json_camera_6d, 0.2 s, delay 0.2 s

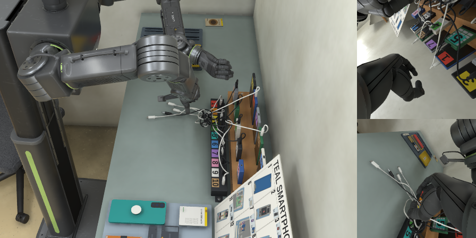R 32 -39 1434, 15 70 69, 0 -70 71, 12, tips 14 22 90, 14 56 92, 5 37 62, -8 34 56, -18 33 50. L 180 -162 1399, 98 1 19, -13 -70 70, 6, tips 14 -26 90, 15 -53 92, 5 -37 62, -9 -34 55, -18 -32 50. Base. Camera 1109, 0 -71 -71
{"right": {"position": [0.032, -0.039, 1.434], "rotation": [-0.988, 0.109, 0.109, 0.001, -0.702, 0.712], "gripper": 0.012, "thumb": [0.014, 0.022, 0.090], "index": [0.014, 0.056, 0.092], "middle": [0.005, 0.037, 0.062], "ring": [-0.008, 0.034, 0.056], "little": [-0.018, 0.033, 0.050]}, "left": {"position": [0.180, -0.162, 1.399], "rotation": [-0.143, 0.710, 0.689, -0.129, -0.704, 0.699], "gripper": 0.006, "thumb": [0.014, -0.026, 0.090], "index": [0.015, -0.053, 0.092], "middle": [0.005, -0.037, 0.062], "ring": [-0.009, -0.034, 0.055], "little": [-0.018, -0.032, 0.050]}, "base": [0.000, 0.000, 0.000]}

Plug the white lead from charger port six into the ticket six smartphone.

{"right": {"position": [-0.026, -0.034, 1.507], "rotation": [-0.982, -0.126, -0.143, -0.012, -0.707, 0.707], "gripper": 0.012, "thumb": [0.015, 0.022, 0.090], "index": [0.014, 0.057, 0.091], "middle": [0.005, 0.037, 0.062], "ring": [-0.008, 0.034, 0.055], "little": [-0.018, 0.033, 0.049]}, "left": {"position": [0.180, -0.162, 1.399], "rotation": [-0.143, 0.711, 0.689, -0.129, -0.704, 0.699], "gripper": 0.006, "thumb": [0.014, -0.026, 0.090], "index": [0.015, -0.053, 0.091], "middle": [0.005, -0.037, 0.062], "ring": [-0.009, -0.034, 0.055], "little": [-0.018, -0.033, 0.049]}, "base": [0.000, 0.000, 0.000]}
